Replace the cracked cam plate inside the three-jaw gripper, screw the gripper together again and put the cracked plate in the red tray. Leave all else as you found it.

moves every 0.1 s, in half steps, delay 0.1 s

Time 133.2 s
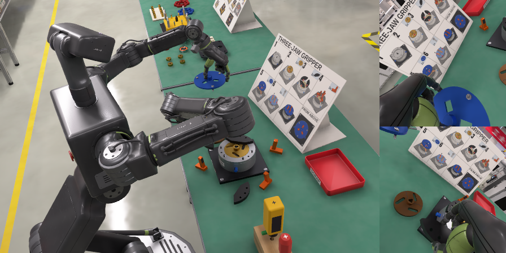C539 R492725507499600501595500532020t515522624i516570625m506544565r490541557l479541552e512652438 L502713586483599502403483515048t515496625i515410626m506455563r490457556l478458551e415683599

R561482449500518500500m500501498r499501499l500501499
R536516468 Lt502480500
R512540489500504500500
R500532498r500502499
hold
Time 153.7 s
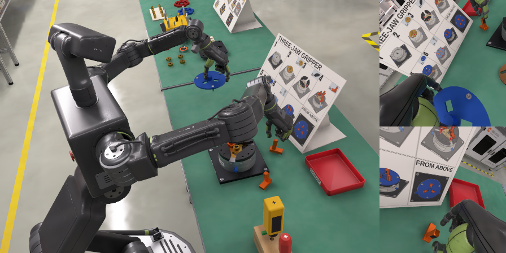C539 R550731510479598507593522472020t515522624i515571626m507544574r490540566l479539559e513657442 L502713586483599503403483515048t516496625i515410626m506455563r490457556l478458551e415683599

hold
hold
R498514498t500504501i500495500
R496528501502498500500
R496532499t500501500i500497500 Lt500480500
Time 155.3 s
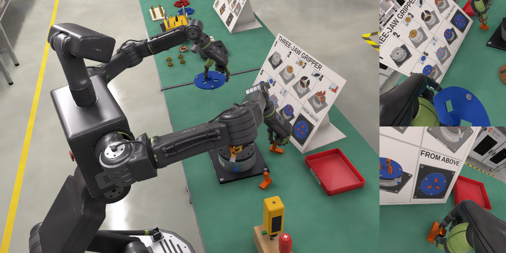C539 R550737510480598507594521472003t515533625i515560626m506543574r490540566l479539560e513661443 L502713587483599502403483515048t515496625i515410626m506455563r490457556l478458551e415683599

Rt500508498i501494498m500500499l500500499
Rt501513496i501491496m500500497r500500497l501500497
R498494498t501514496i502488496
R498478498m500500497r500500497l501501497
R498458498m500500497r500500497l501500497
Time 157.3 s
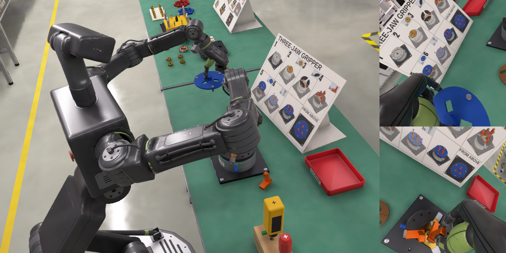C539 R519716503458590492588543520002t515535625i516559626m507545562r490543556l478541551e512649425 L502713586483599502403483515048t515496625i515410626m506455563r490457556l478458551e415683599

hold
hold
hold
R500508498500504498500
R500518500499506496500
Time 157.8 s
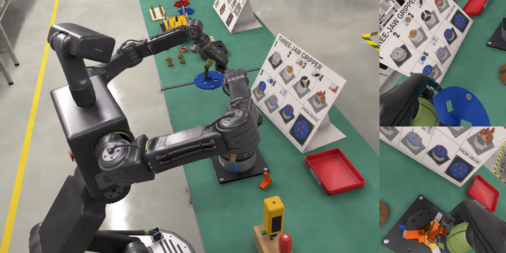C539 R519716503458591492589542519002t515535625i516559626m507545562r490543556l478541551e512649425 L502713586483599502403483515048t515496625i515410626m506455563r490457556l478458551e415683599

R504514499
R510504500500500498500
R515500501501500496500
R515500501501500494500
R508502500503500487500
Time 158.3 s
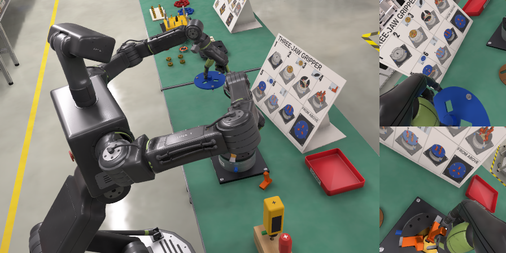C539 R522719503461592493590540518002t515535625i516559626m507545562r490543556l478541551e512650426 L502713586483599502403483515048t515496625i515410626m506455563r490457556l478458551e415683599

R504504499504500481500
R498504498505500474500e496486499
R493504497506500470500
R487506497508500468500
R482510493508500468500
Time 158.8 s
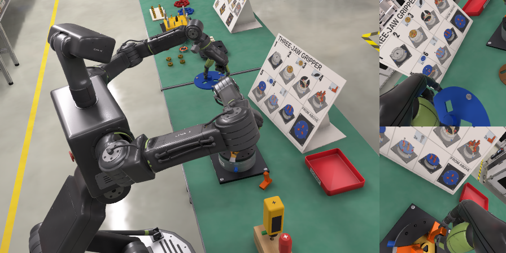C539 R522721504485599498597516519002t515535625i516559626m507545562r490543556l478541551e511648425 L502713586483599502403483515048t515496625i515410626m506455563r490457556l478458551e415683599

R482510493506500472500
R485510495505500476500
hold
R496500499501500496500
hold
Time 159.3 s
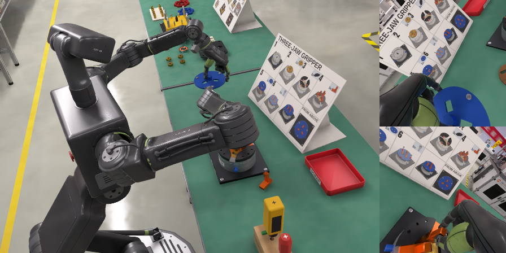C539 R520723503501600502598498519002t515535625i516559626m507545562r490543556l478541551e512648427 L502713586483599502403483515048t515496625i515410626m506455563r490457556l478458551e415683599

hold
Rt501509497i501490497
R499496496t500503499i500497499
R499492496t500499500i500501500
R500484498t500497500i500503500
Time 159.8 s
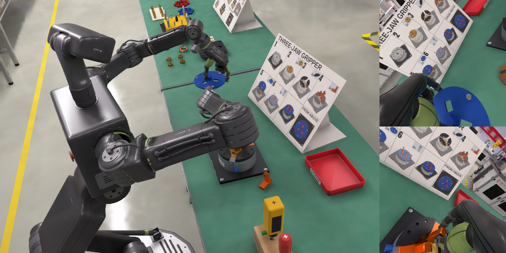C539 R520723503501600502598498519004t515534625i515560626m507545562r490543556l478541551e511647427 L502713586483599502403483515048t515496625i515410626m506455563r490457556l478458551e415683599

R499460496t500495500i499505500
R502440491500498500500t500487499i499513499m500499505r500498504l500500503
R512456469503486495500t500490500i499510500m500499504l500499503
R523490444504474491500i500506500m500499508r500498507l501498506
R530512428504468491500t500499500m500500506r500500504l500499504e488522394
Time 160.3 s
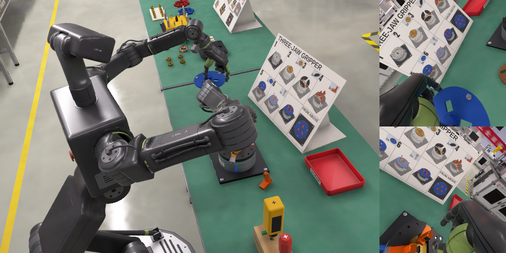C539 R523714497505600503596494529021t515522624i515572626m507544567r490541560l478540554e509645415 L502713587483599502403483515048t515496625i515410626m506455563r490457556l478458551e415683599

R532520426504466491500m499500506r500500504e481530388
R532524426506466491500i500499500m500499503l500500502e470540386
R530526428506466489500m500500502r500500502
R529526431506466489500r500500502e455560393
R527530435506468491500l501500501e452568406
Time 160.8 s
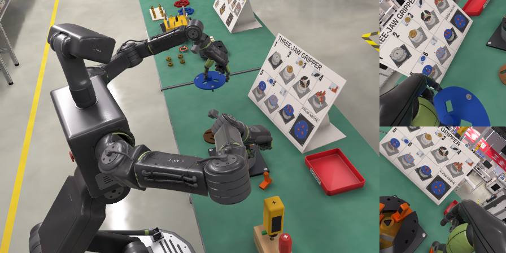C539 R532721479512599511580484557020t515522624i515571626m507543573r490541565l478540558e501656385 L502713586483599502403483515048t515496625i515410626m506455563r490457556l478458551e415683599

R522546448503476493500m500500501r500499501e465558440
R514554469501486496500e481544469
R505538487e494524489
Re500506498
R498496500
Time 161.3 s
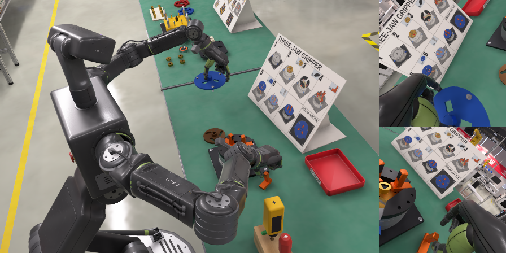C539 R536731471514598514572480566020t515522624i515571626m507543574r490540566l479540559e495666376 L502713586483599503403483515048t515496625i515410626m506455563r490457556l478458551e415683599

hold
hold
hold
hold
R496496503
hold
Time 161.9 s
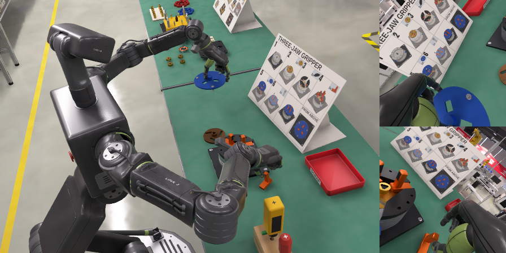C539 R536731471514598514573480566020t515522624i515571626m507543574r490540566l479540559e496665376 L502713586483599503403483515048t515496625i515410626m506455563r490457556l478458551e415683599

hold
hold
R498514498502498498500t500502500i500497499
R497530496502496498500t501506499i501492498m500500498r500500499l500500499
R499532496t500501500i500498500m499500500r500500501l500500501
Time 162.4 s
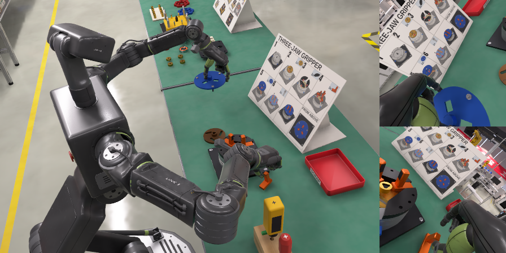C539 R536734471515598515571479567016t515524624i515568625m507543574r490540566l479540559e496667376 L502713586483599503403483515048t515496625i515410626m506455563r490457556l478458551e415683599

R500524498t500504499i500496499m500500499r500500499l500499500e505520503
R498512500t499501501i499500501m500500501r500500501l500500501
R498504498t500502500i500498500r500500499
Rt500500501i500501501r500500501
hold
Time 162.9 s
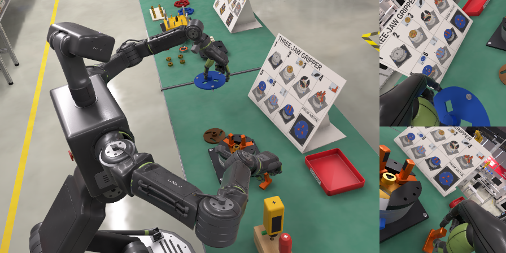C539 R536737471515598515571479567013t515527624i515567625m506543574r490540566l478539560e496670376 L502713586483599503403483515048t515496625i515410626m506455563r490457556l478458551e415683599

Rt500504500i500496500
Rt500506500i500495500
Ri500495500
Rt500505500i501495500
Rt500505500i501495500
Rt500505500i501494500
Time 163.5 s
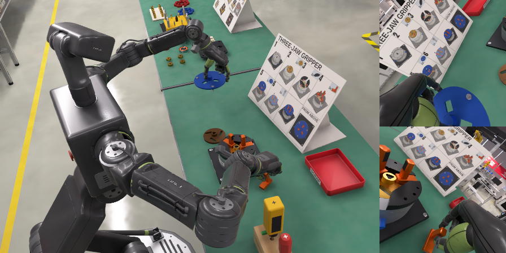C539 R536737471515598515571479567004t515533625i516561626m506543574r490540566l478539560e496670376 L502713586483599503403483515048t515496625i515410626m506455563r490457556l478458551e415683599

Rt500503499i500497499r500500499
Rt501507497i501493497m500500498r500500498l501500498
Rt501511496i501489496m500500497r500500497
Rm500500497r500500497l501500497
R498494500t501511496i502489496m500500497r500500497
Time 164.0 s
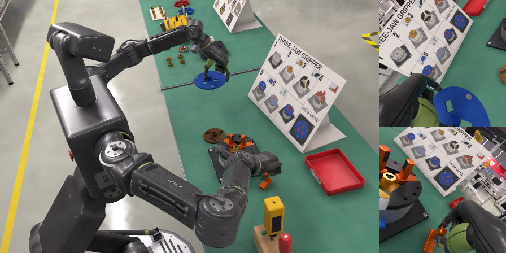C539 R536738471515598515571479567001t515535624i516559625m507543572r490540564l479539558e496670376 L502713586483599503403483515048t515496625i515410626m506455563r490457556l478458551e415683599

R498482500m500500497r500500497l501500498
R498464500m500500497r500500497l500500498
R496434501m500500497r500500497l500500498
R495410503
R483412516504492497500m500500497r500501497l500501498
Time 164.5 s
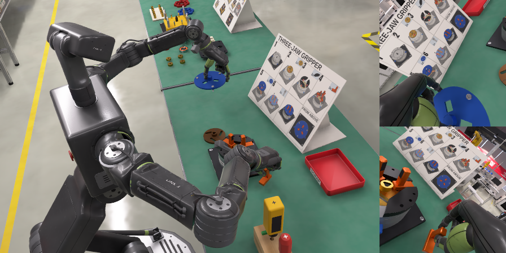C539 R536727471515598515571479567001t515535624i516559625m507544567r490540560l479540555e494666374 L502713586483599503403483515048t515496625i515410626m506455563r490457556l478458551e415683599

R469430529505482497500
R459452541509474494500m500500497l500501498
R455466548511470494500
R449472551513470493500m500501498r500501499l500501498e509488512
R450472553512470491500
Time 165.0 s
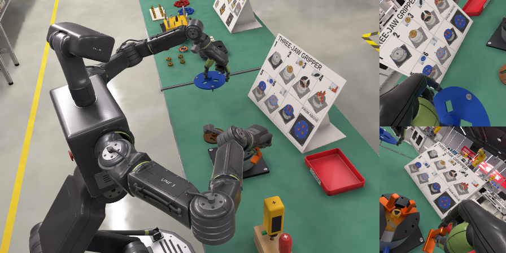C539 R526713481515596525555471578001t515535624i516559625m507544564r490541557l478541552e495663375 L502713586483599503403483515048t515496625i515410626m506455563r490457556l478458551e415683599

R447472552512468491500
R449476551513468493500r499501499
R456496544511472494500
R467518536509478494500
R479534519
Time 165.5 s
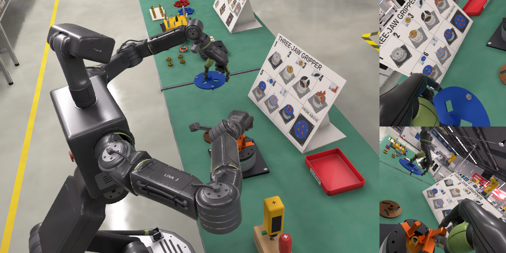C539 R514709495513591539530459586002t515535624i516559625m507545563r490542556l478542551e499663381 L502713586483599503403483515048t515496625i515410626m506455563r490457556l478458551e415683599

R491540506504496499500
R496526499
hold
R500498498
hold
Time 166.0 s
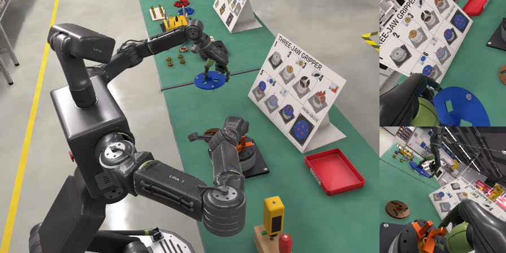C539 R512716497513590541527457586002t515535624i516559625m507545563r490542556l478542551e500667381 L502713586483599503403483515048t515496625i515410626m506455563r490457556l478458551e415683599

R498500498500502500500
R498510498502506502500
R499518496504510501500
R496512491504508501500
R493502487t502511497r500501500
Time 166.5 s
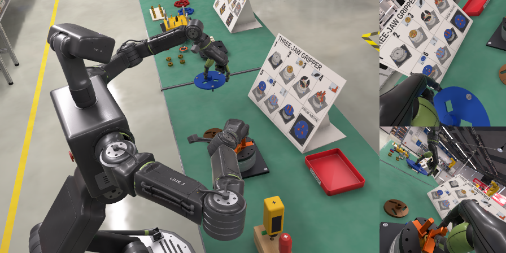C539 R512718496514589542532455584002t515535624i516559625m507545563r490542556l478542551e499671380 L502713586483599503403483515048t515496625i515410626m506455563r490457556l478458551e415683599

R492500483498502500500
R492500483496500501500
R496502489488500502500
R497504495481500506500
R498504500473500510500
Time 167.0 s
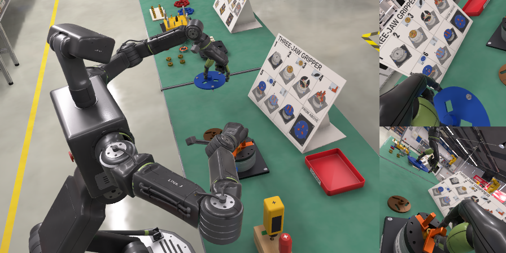C539 R511720493512593535533463587002t516535624i516559625m507545563r490543556l478542551e499668380 L502713586483599503403483515048t515496625i515410626m506455563r490457556l478458551e415683599

R501504506469500510500e528450547
R502506512469500508500
R501508514469500508500
R501508514473500508500
R502506512479500506500
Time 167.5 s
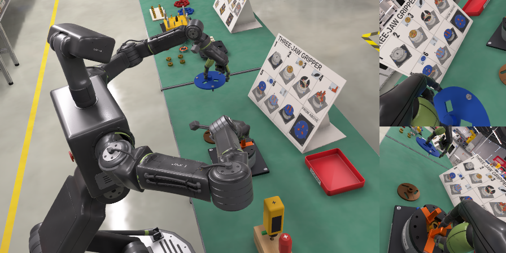C539 R512722495504600509535491593002t516535624i516559625m507545563r490543556l478542551e506657394 L502713586483599503403483515048t515496625i515410626m506455563r490457556l478458551e415683599

R501504506487500505500
hold
hold
hold
hold
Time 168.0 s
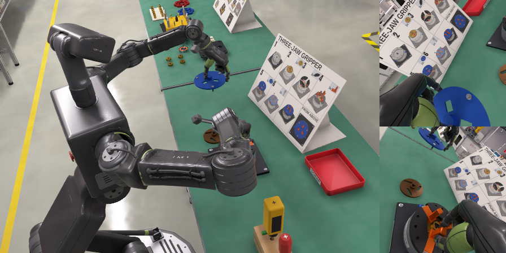C539 R512723496501600503535497593002t516535624i516559625m507545563r490543556l478542551e507655398 L502713586483599503403483515048t515496625i515410626m506455563r490457556l478458551e415683599

hold
hold
R500500498
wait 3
R498496498t501506499i500495499 L509494455500492500500
Rt500499500i500499500 L519492412500484500500
